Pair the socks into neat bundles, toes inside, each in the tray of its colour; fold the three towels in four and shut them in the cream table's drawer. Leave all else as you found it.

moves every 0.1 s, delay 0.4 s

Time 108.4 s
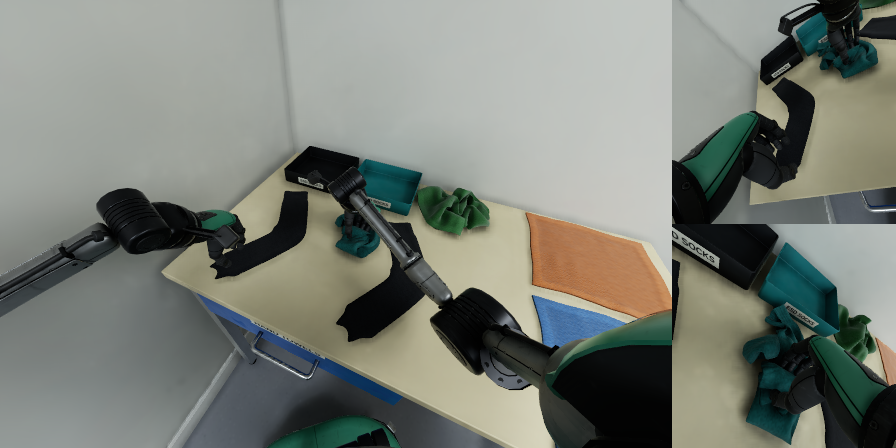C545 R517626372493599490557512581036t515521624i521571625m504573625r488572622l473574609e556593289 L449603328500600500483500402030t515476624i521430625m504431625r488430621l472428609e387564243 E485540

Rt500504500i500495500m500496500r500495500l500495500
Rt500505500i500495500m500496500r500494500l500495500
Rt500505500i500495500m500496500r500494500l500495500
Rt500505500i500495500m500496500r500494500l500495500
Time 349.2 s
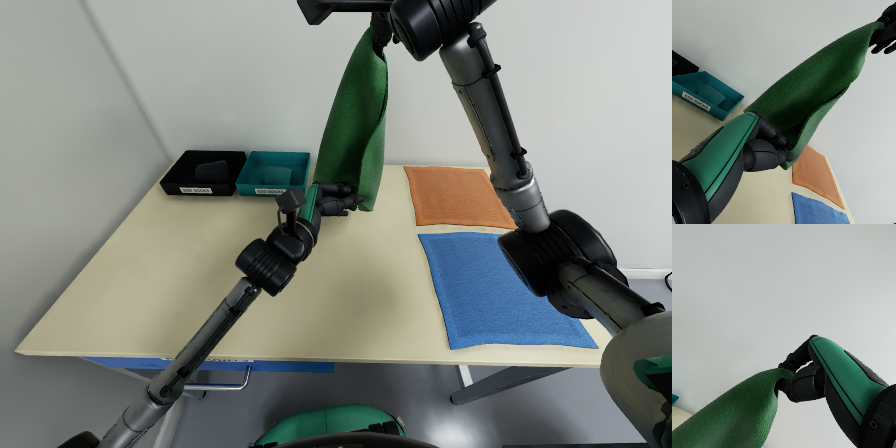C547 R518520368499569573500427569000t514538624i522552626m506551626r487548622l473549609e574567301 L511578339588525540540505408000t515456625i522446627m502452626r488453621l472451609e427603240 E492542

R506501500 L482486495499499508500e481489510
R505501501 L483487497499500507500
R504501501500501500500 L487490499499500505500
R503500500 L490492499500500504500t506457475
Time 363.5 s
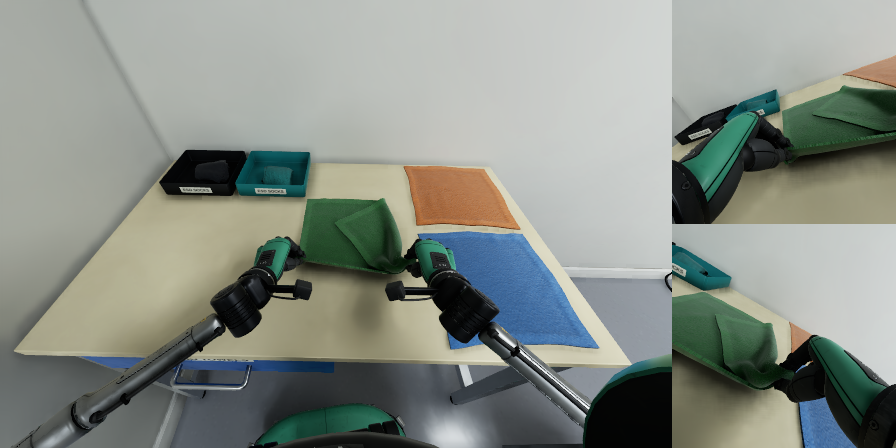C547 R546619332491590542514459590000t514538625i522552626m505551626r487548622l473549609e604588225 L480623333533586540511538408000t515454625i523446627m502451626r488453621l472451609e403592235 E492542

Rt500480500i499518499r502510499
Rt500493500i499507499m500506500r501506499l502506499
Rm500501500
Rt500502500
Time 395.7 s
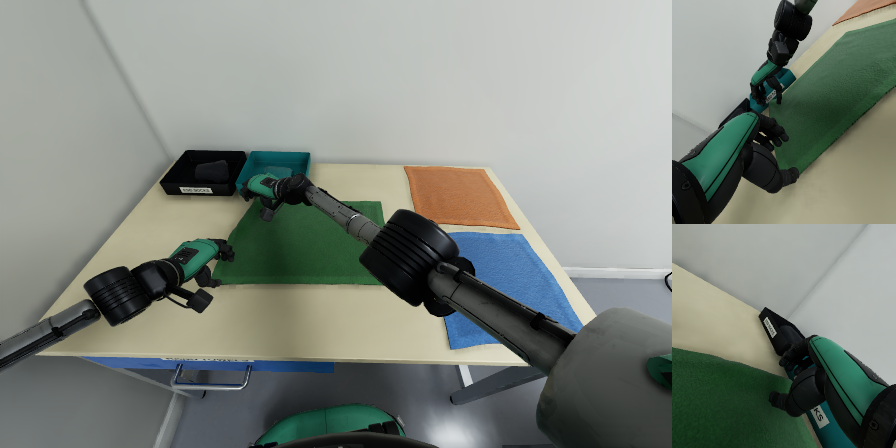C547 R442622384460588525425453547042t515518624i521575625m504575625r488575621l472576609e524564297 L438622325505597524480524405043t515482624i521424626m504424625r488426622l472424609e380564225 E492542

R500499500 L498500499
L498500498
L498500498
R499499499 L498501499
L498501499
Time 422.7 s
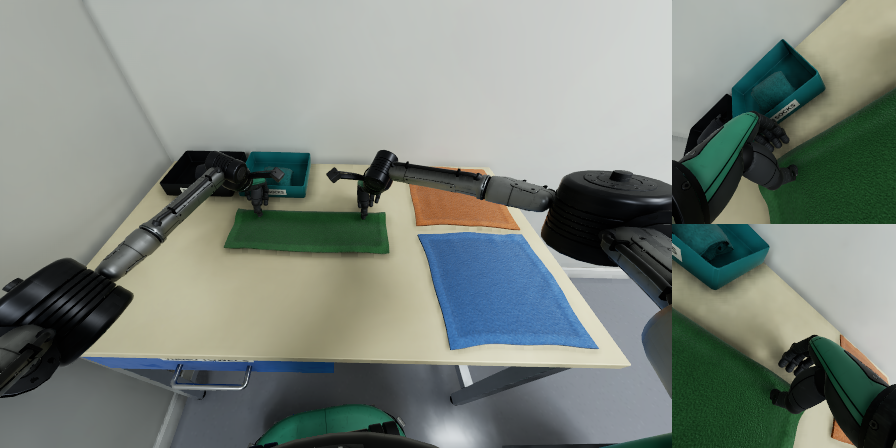C547 R521624382500600493500507600036t515521625i521572625m504572626r488572622l472575609e582552304 L446626383500600493500493400036t515478624i521428625m504427625r487428621l473426609e423571281 E492542

R500481499 L499481499502500500500
R499482498502501500500 L498480499502501499500
R497484496502501500500 L495482497502501500500
R495485493503501500500e504492500 L492483495503502500500e484497494
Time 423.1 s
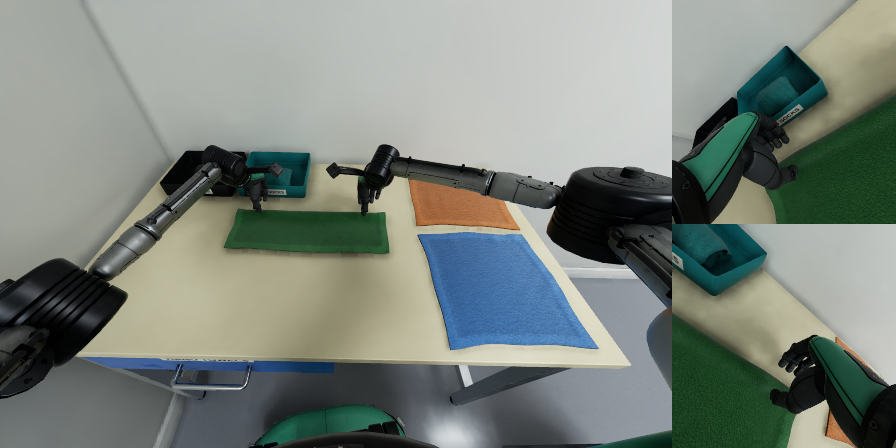C547 R521620382500600495500505600036t515521625i521572625m504572626r488572622l472575609e583551304 L446621383500600495500495400036t515478624i521428625m504428625r487428621l473426609e421571281 E492542

R493485490503501500500 L490484494
R492487489502502499500 L487485493502501499500
R492490489501502500500 L488488493502501500500
R494493492501501500500 L490491494
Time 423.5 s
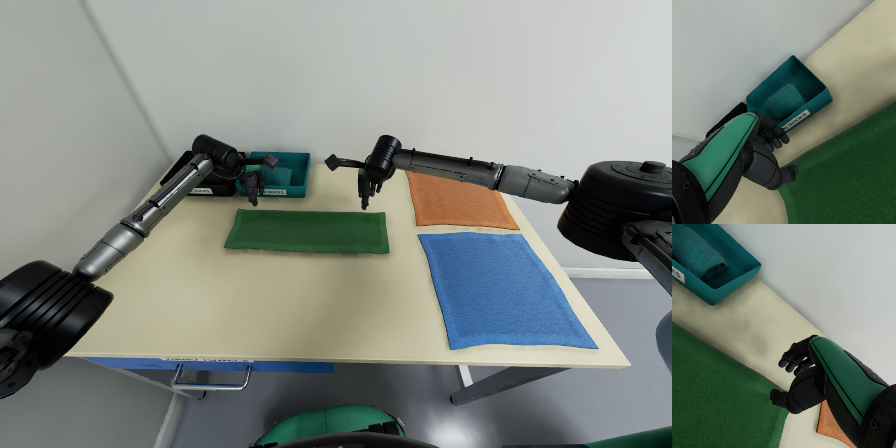C547 R521613381500600498501502600036t515521625i521572625m504572626r488572622l472575609e586549303 L445614382500600498499498400036t515478624i521428625m504428625r487428621l473426609e418570279 E492542

R496496494 L493494495501501500500
R498498496
R499499498500500500500
hold
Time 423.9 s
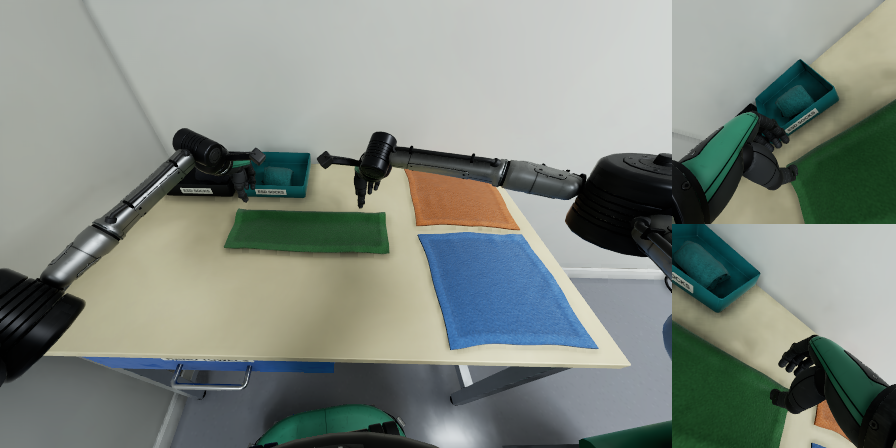C547 R518608377500600501503499600036t515521625i521572625m504572626r488572622l472575609e587546303 L441609380500600502497502400036t515478624i521428625m504428625r487428621l473426609e412569276 E492542

hold
hold
E493500
E473498
E442495
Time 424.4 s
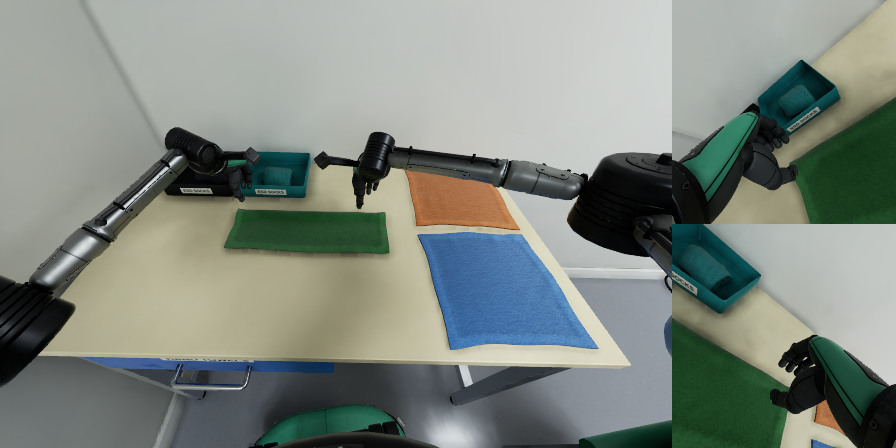C547 R517607376500600502503498600036t515521625i521572625m504572626r488572622l472575609e587546303 L439608379500600502497502400036t515478624i521428625m504428625r487428621l473426609e409569275 E492542

E408491
E377488
E355485
E342484
E342485
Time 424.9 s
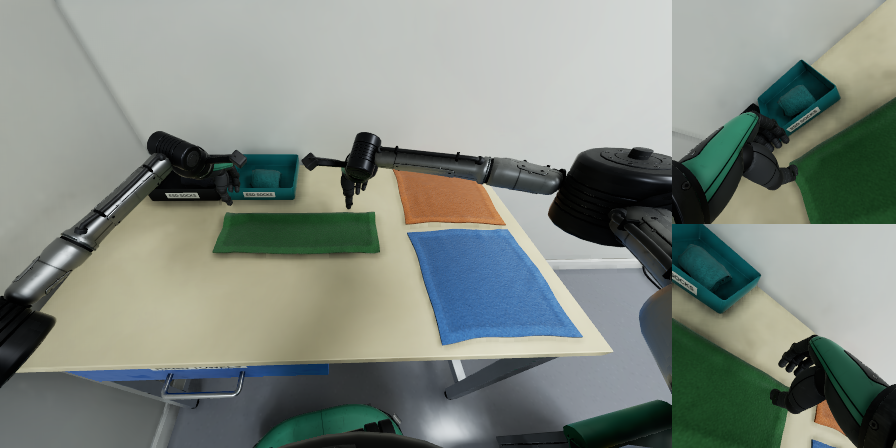C547 R505607377500600502495498600036t515521625i521572625m504572626r488572622l472575609e581546310 L428608373500600502505502400036t515478624i521428625m504428625r487428621l473426609e406569267 E487542

E354486
E377488
E409491
E445495
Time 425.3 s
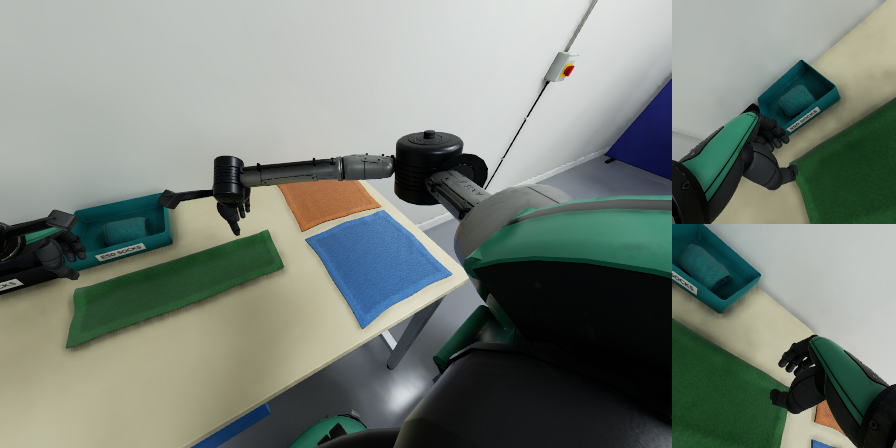C542 R431609358499600501445498584036t515521625i521572625m504572626r488572622l472575609e530548339 L365609316499600502555502416036t515478624i521428625m504428625r487428621l473426609e401571213 E457539

hold
hold
hold
hold
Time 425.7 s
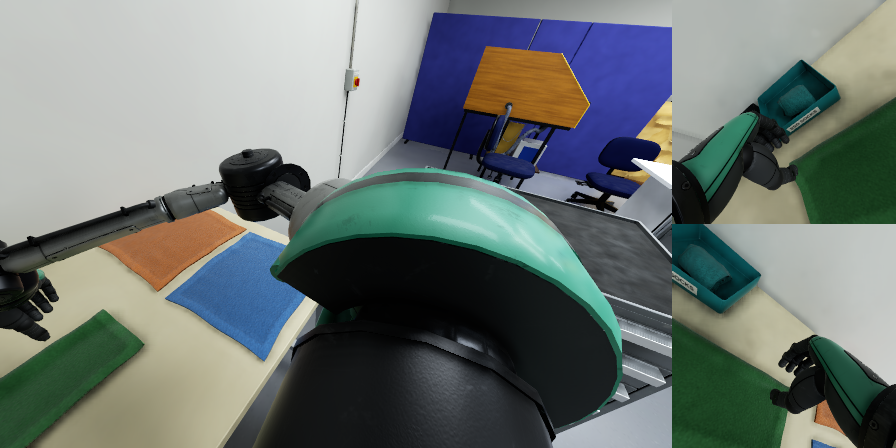C536 R374611302498600501410498543036t515521625i521572625m504572626r488572622l472575609e469549337 L341611232498600501590502457036t515478624i521428625m504428625r487428621l473426609e424573163 E425535

hold
hold
E502500
E516502
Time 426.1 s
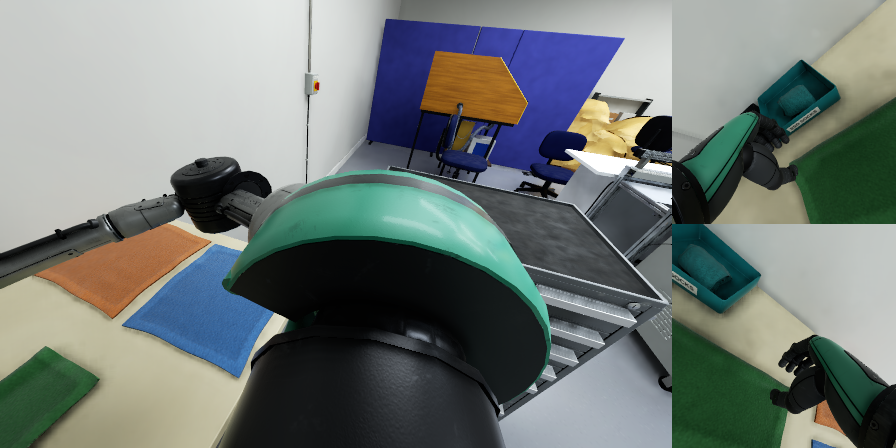C536 R368611289498600501406498534036t515521625i521572625m504572626r488572622l472575609e459550334 L342611216498600500594502466036t515478624i521428625m504428625r487428621l473426609e431573156 E420535

E542504
E576508
E609512
E636515
E655518
E664519
E663519
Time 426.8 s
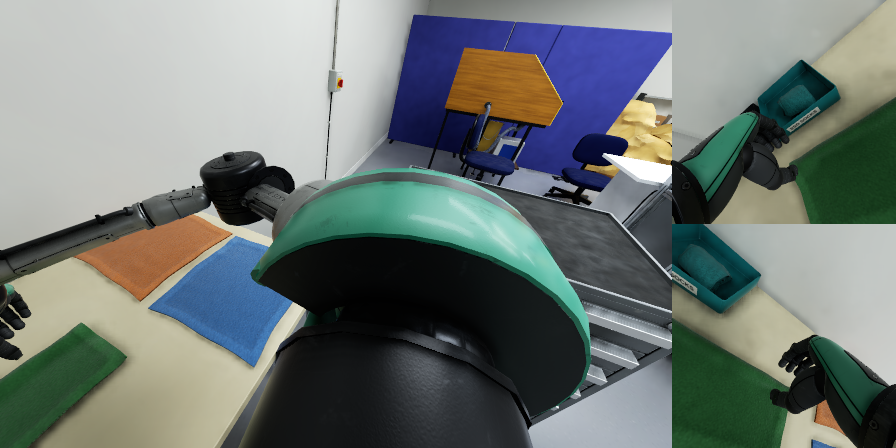C537 R377611306498600501411498545036t515521625i521572625m504572626r488572622l472575609e472549338 L341611237498600501589502455036t515478624i521428625m504428625r487428621l473426609e422572165 E427536

E651517
E630514
E600511
E564507
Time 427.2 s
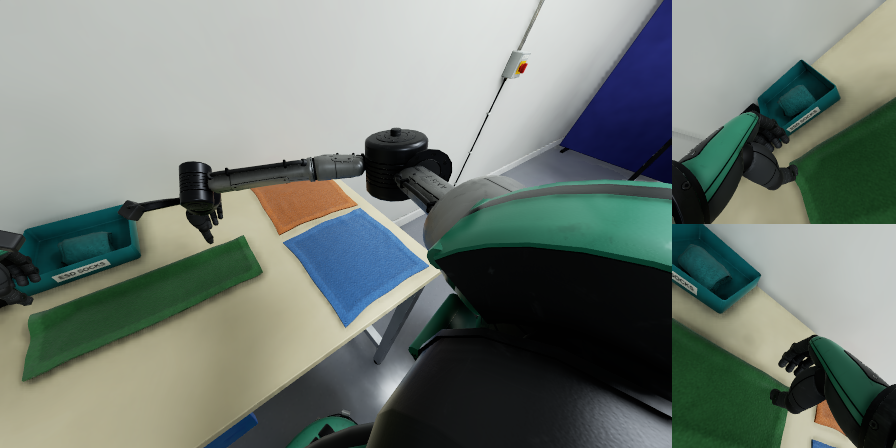C543 R439608362499600502451498587036t515521625i521572625m504572626r488572622l472575609e537547337 L371609324499600502549502413036t515478624i521428625m504428625r487428621l473426609e400570220 E461540

hold
hold
hold
hold
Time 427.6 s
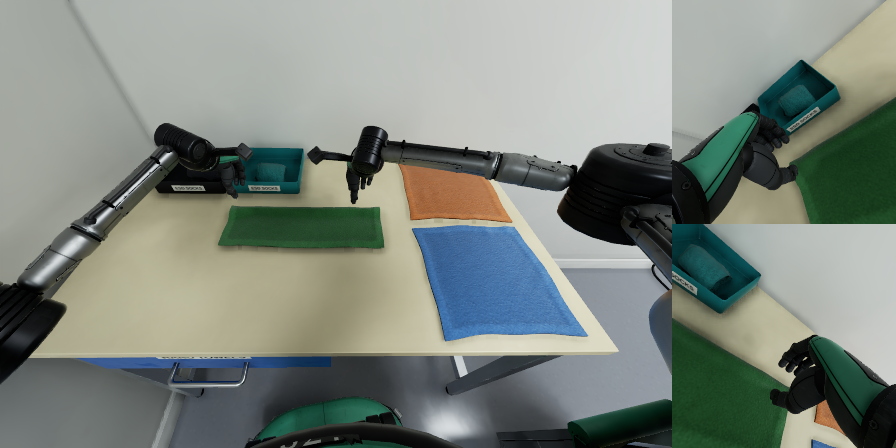C548 R520607376500600502506498600036t515521625i521572625m504572626r488572622l472575609e589546301 L443607380500600502494502400036t515478624i521428625m504428625r487428621l473426609e410569277 E493543

hold
hold
R498500499500497500500t500499500i500501500m500501500r500502500l500501500 L498499499
R495500499500494500500t500493500i500507500m500507500r500507500l500507500 L496498498
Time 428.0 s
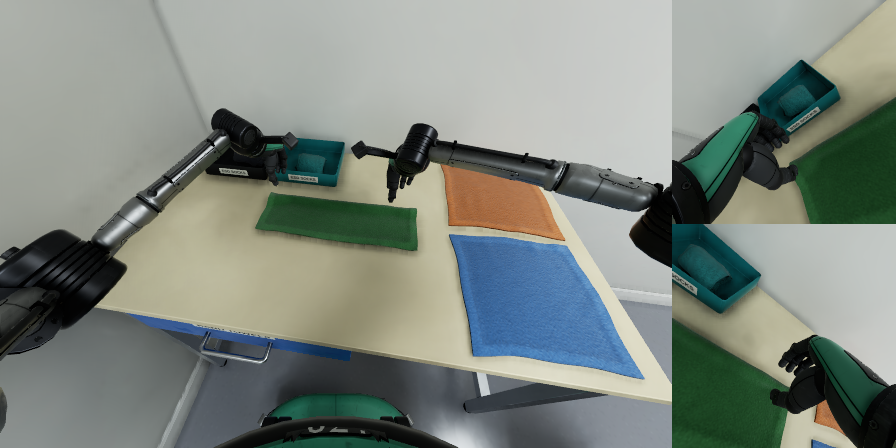C549 R537607373500600502517498599036t515521625i521572625m504572626r488572622l472575609e596545291 L460607386500600502483502402036t515478624i521428625m504428625r487428621l473426609e416569288 E500544

R492500499500490500500t500490500i500510500m500510500r500510500l500510500 L493497497501500500500
R489499498500487500500 L491496496
R486499498500484500500 L489495494501500499500
R485499498500482500500 L488494493502500499500
R484500497500481501500 L487495492
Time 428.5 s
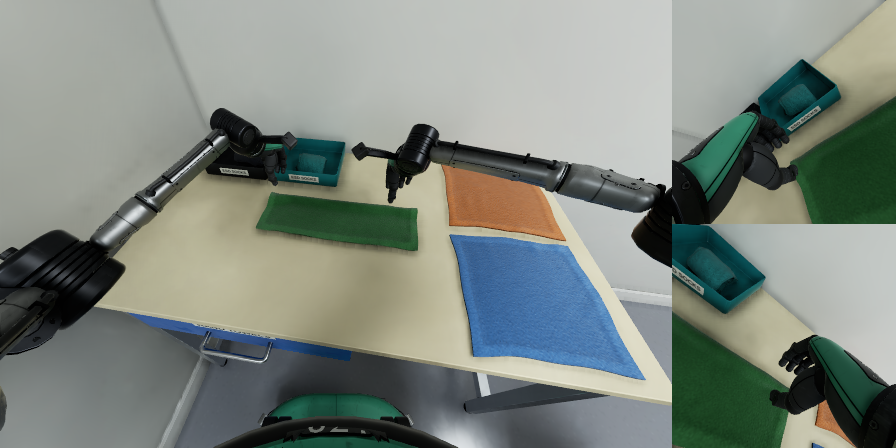C549 R536607373500600502512498599043t515518625i521576626m504576626r488576622l472579610e596545291 L459607386500600502483502402036t515478624i521428625m504428625r487428621l473426609e416569287 E500544

R484500497500480501500e501497500 L487496492502500500500
R484499497500480500500e499496502 L488495492
R484499498500480500500e498497502 L488496492501500500500
R484499497500481501500e497499502 L487496491501500499500
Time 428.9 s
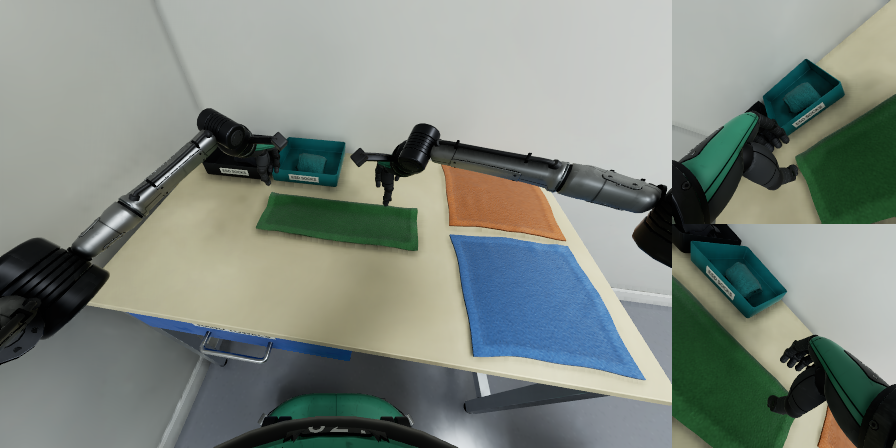C549 R530607372500600502489498599055t515512625i521582625m504582626r488582622l472585610e597546291 L455605384501600505483505402036t515478624i521428625m504428625r487428621l473426609e412569285 E500544

R485499497500481501500 L487496491502500499500
R485500497500480500500 L488496490502500500500
R484500497500480500500 L488496490502500500500
R484501497500480500500 L488497490502500499500
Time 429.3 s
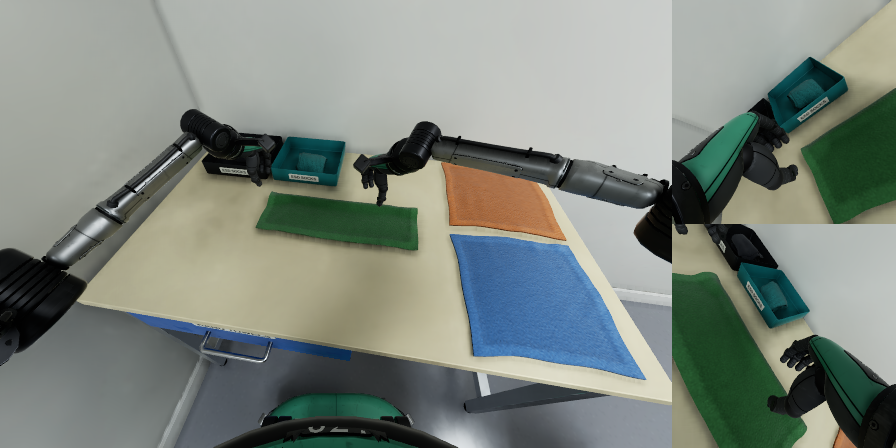C549 R524607371500600502462498593056t515512625i521582625m504582626r488583622l472585610e596544291 L450603380501600506483506402036t515478624i521428625m504428625r487428621l473426609e406569281 E500544

R485502497500481501500 L488498490503500499500
R485504496500480500500 L488497489503500499500
R485505496500480500500 L488497488503500500500
R485506496500480500500 L488497488503500500500
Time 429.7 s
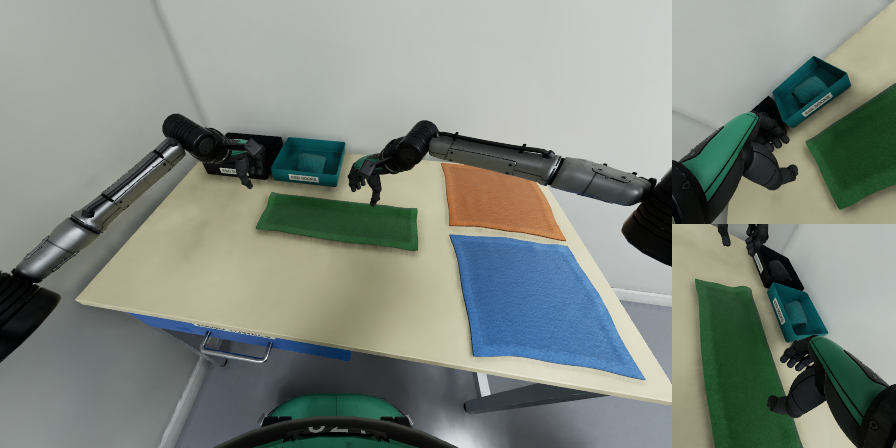C549 R517607370499600502439498579056t515512625i521582625m504582626r488583622l472585610e594545292 L445602377501600510483510402036t515478624i521428625m504428625r487428621l473426609e401569276 E500544

R485508496500480500500 L488497488503500499500
R485508496500480500500 L488497488503500499500
R485509496500481500500e482508506 L488499487503500499500
R486508496500482501500e482506506 L490498488503500500500
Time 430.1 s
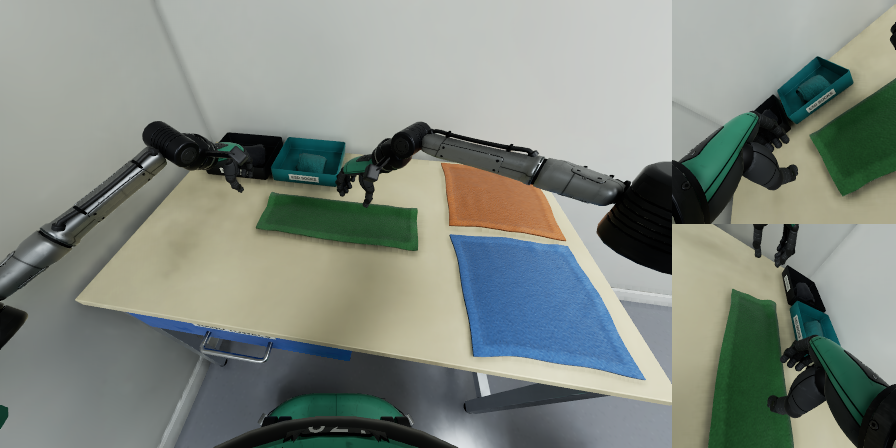C549 R511608368499600501420498559056t515512625i521582625m504582626r488583622l472585610e590547294 L441601372502599514483514402036t515478624i521428625m504428625r487428621l473426609e395569270 E500544

R489507497500484500500 L491499489502500500500
R492505498500488500500 L493499491502500500500
R494504498500492500500 L495499494
L498499497
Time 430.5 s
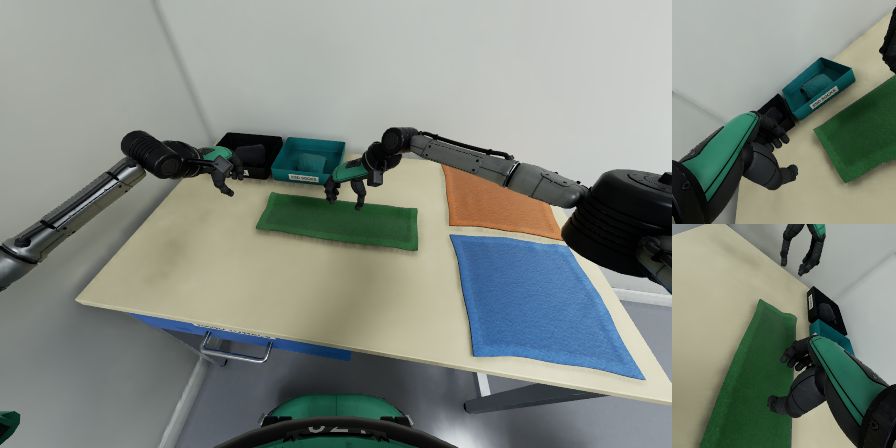C549 R505612366498600501407498536056t515512625i521582625m504582626r488583622l472585610e584551296 L436600367503598518483519403036t515478624i521428625m504428625r487428621l473426609e390567263 E500544

R499501499
R500500500500500500500
hold
hold
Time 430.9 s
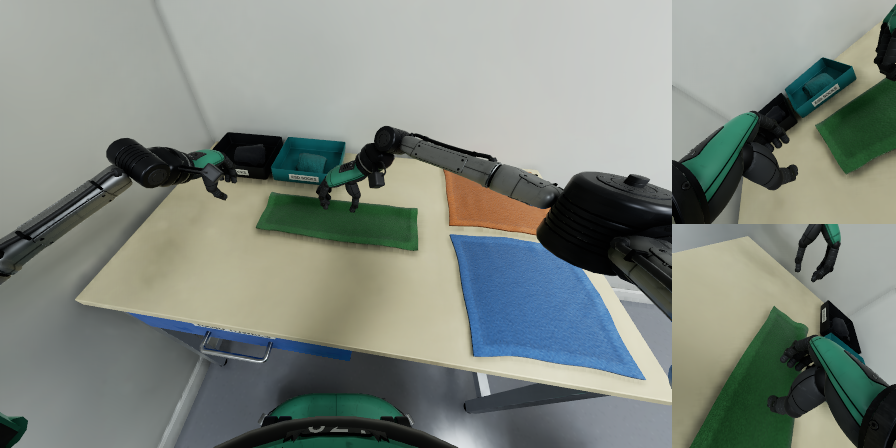C549 R502614366498600500402498521056t515512625i521582625m504582626r488583622l472585610e578553298 L434599365503598521483521404036t515478624i521428625m504428625r487428621l473426609e386566258 E500544

R500502500
R500505501500499500500
R500508501
R500511500500498500500
R499514500500498500500
R500515500501498500500
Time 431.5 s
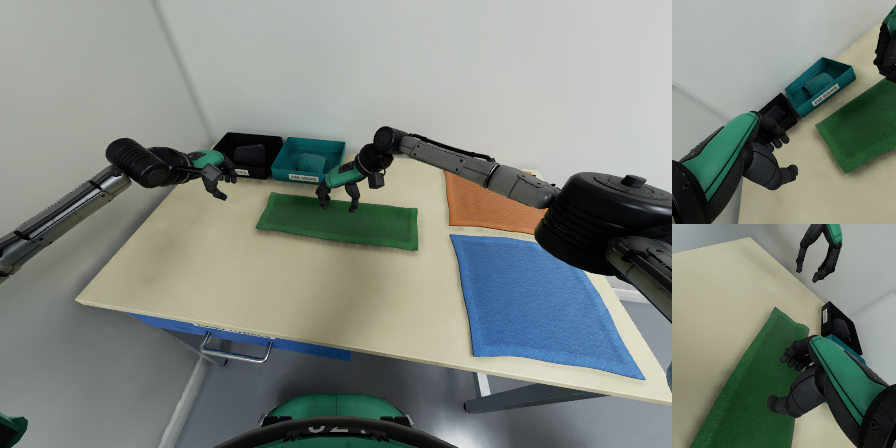C549 R502614366498600500402498521056t515512625i521582625m504582626r488583622l472585610e577554298 L434599364503598520483521404036t515478624i521428625m504428625r487428621l473426609e386565258 E500544

R500514500
R500513500500499500500
R500509500
R500506500
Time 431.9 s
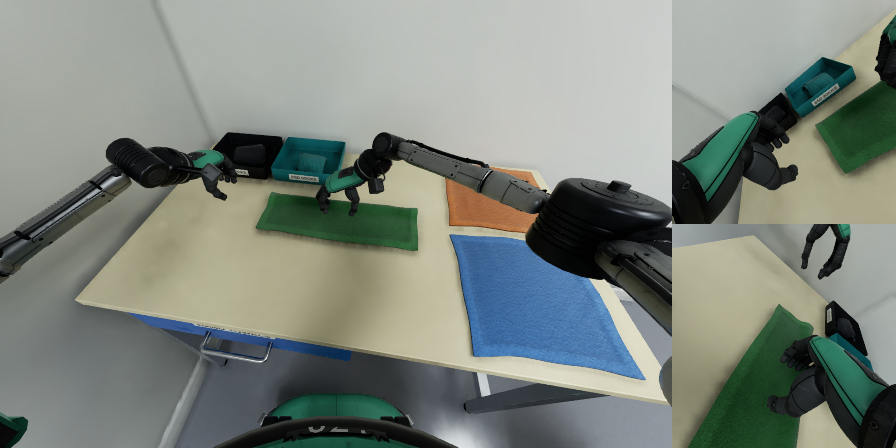C549 R502619366498600500402498518056t515512625i521582625m504582626r488583622l472585610e575556298 L434599364503598520483521404036t515478624i521428625m504428625r487428621l473426609e386565258 E500544

R500504499
hold
hold
hold
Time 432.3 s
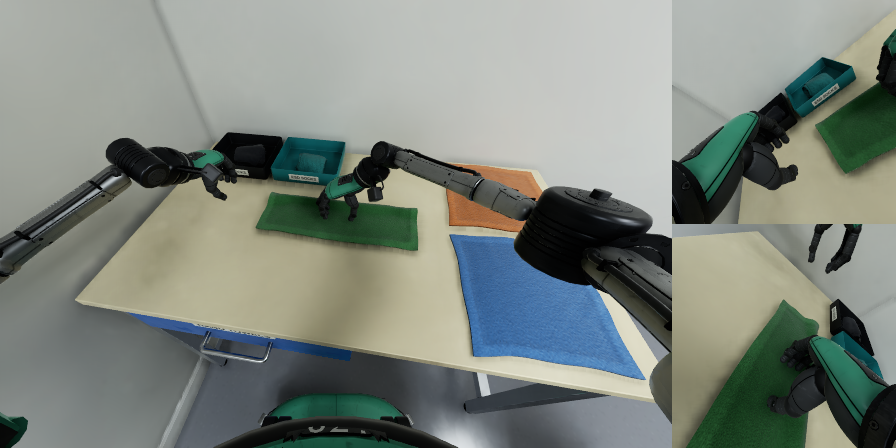C549 R502624366498600500401498517056t515512625i521582625m504582626r488583622l472585610e573558298 L434599364503598520483521404036t515478624i521428625m504428625r487428621l473426609e386565258 E500544

R500500500
R500502500
R500503500
R500503500
hold
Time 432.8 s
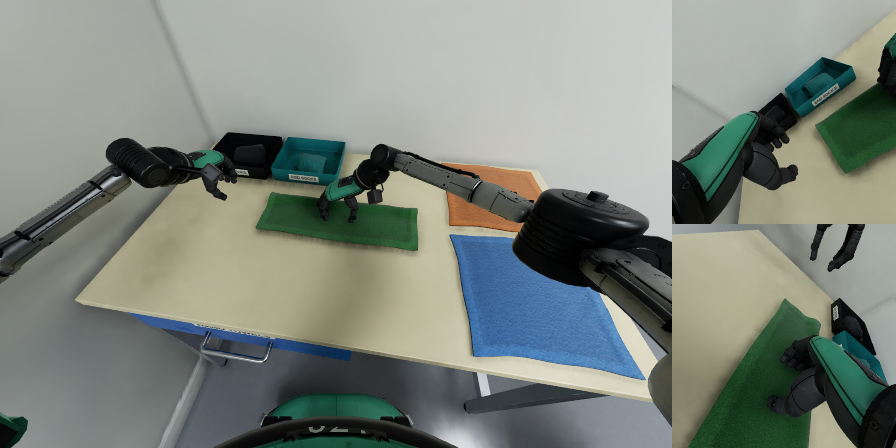C549 R502625366498600500401498517056t515512625i521582625m504582626r488583622l472585610e572559297 L434599364503598520483521404036t515478624i521428625m504428625r487428621l473426609e386565258 E500544

hold
hold
R500501500
hold
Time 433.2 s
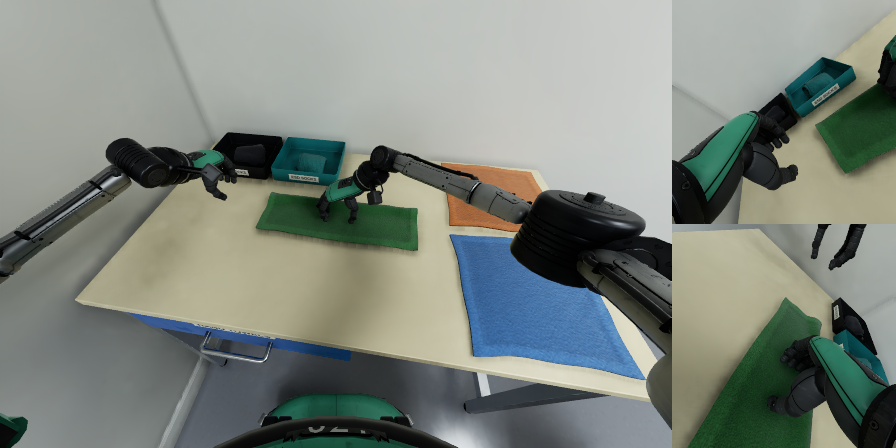C549 R502626366498600500401498517055t515512625i521582625m504582626r488583622l472585610e572559297 L434599364503598520483521404036t515478624i521428625m504428625r487428621l473426609e386565258 E500544

R500502500
hold
hold
Rt501499500m500501500
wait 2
R500502500
hold
Rm500501500
hold
L500500500
Rt500499500
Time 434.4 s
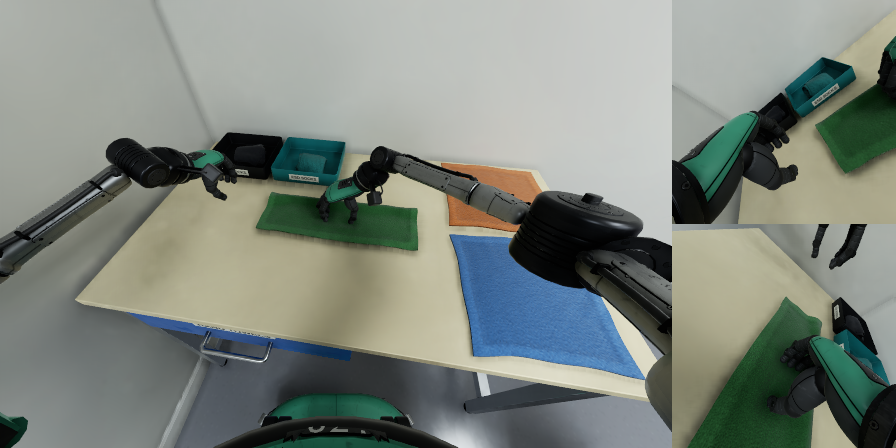C549 R502627366498600500401498517056t515511624i521582625m504582625r488583622l472585610e572560297 L434599364503598521483521404036t515478624i521428625m504428625r487428621l473426609e386565258 E500544

Rt500503500i500497500m500498500r500497500l500498500
Rt500505500i500495500m500495500r500495500l500496500
hold
R501502499t500505500i500495500m500495500r500495500l500496500
Rt500504500i500495500m500495500r500495500l500496500
Rt500504500i500495500m500495500r500495500
Rt500504500i500495500m500495500r500495500l500496500
R500502500t500505500i500495500m500495500r500495500l500496500
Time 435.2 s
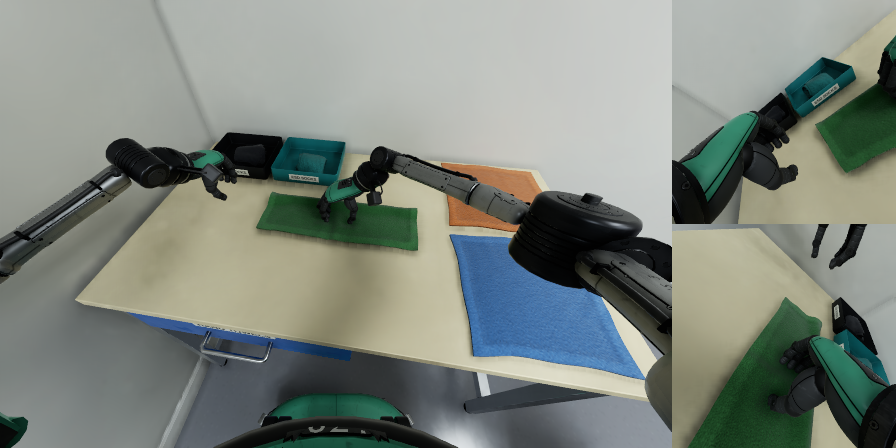C549 R502627366498600500401498517049t515514624i521578625m504578625r488578622l472581610e572560297 L434599364503598521483521404036t515478624i521428625m504428625r487428621l473426609e386565258 E500544

Rt500505500i500495500m500495500r500495500l500496500
Rt500505500i500494500m500495500r500495500l500496500
Rt500506500i500494500m500495500r500495500l500496500
Rt500506500i500494500m500495500r500495500l500496500
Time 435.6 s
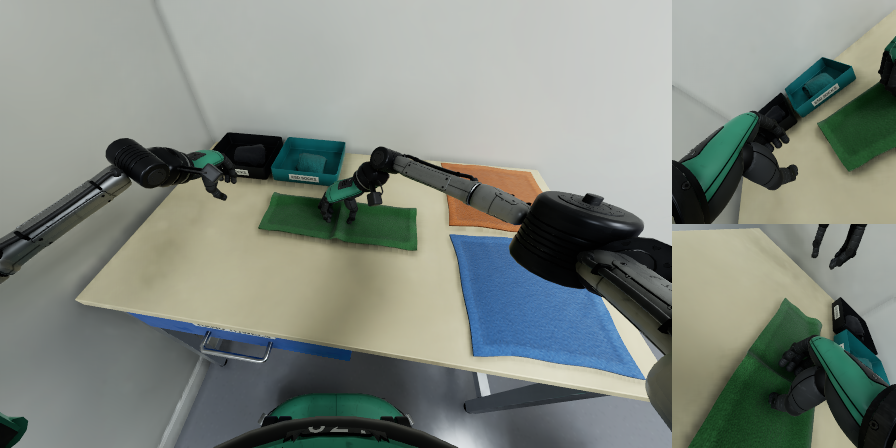C549 R502627366498600500401498517041t515517625i521573626m504573625r488572622l473576610e572560297 L434599364503598521483521404036t515478624i521428625m504428625r487428621l473426609e386565258 E500544

Rt500506500i500494500m500495500r500495500l500495500
Rt500506499i500494499m500495500r500495500l500495500
Rt500507499i500493499m500495500r500495500l500494500
Rt500507500i500494500m500495500r500495500l500494500
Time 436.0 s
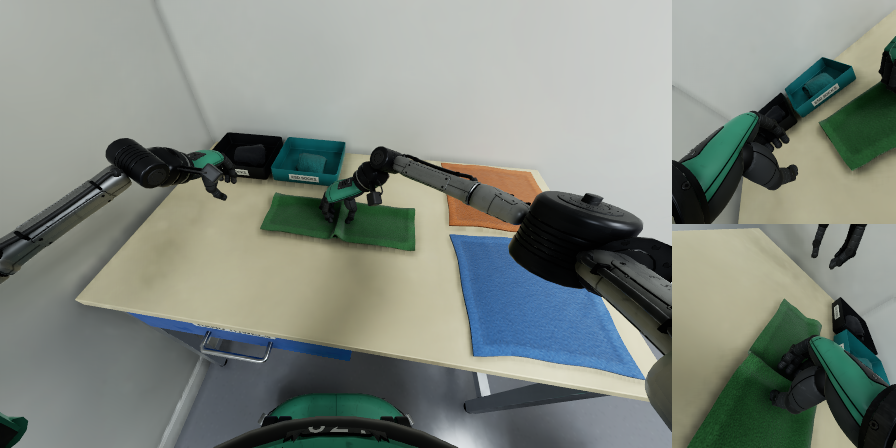C549 R502627366498600500401498517031t515521625i521567626m504567625r488566622l473571610e572560297 L434599364503598521483521404036t515478624i521428625m504428625r487428621l473426609e386565258 E500544

Rm500495500r500495500l500494500
Rt501506500i500495500m500495500r500495500l500494500
Rt501508499i500493499m500495500r500495500l500494500
Rt501509499i500493499m500495500r500495500l500494500
